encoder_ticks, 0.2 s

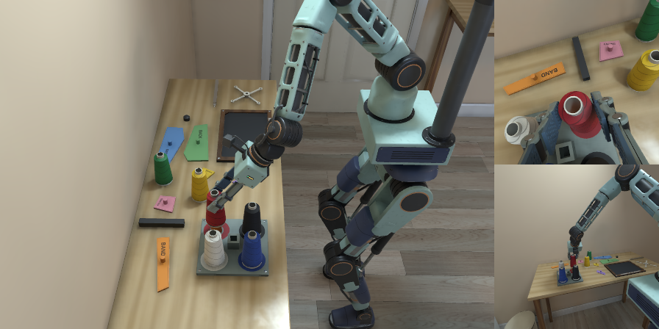R joints -17 40 32 111 -91 41 -64, 533 308 144, 59 0 -81, -1 -100 0, 45. Torso joints 392. Base. Camera 446 1174 1057, 1 -74 -67, -100 -1 1
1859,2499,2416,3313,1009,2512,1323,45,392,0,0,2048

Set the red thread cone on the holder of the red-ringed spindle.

1845,2532,2397,3314,958,2509,1376,35,392,0,0,2048
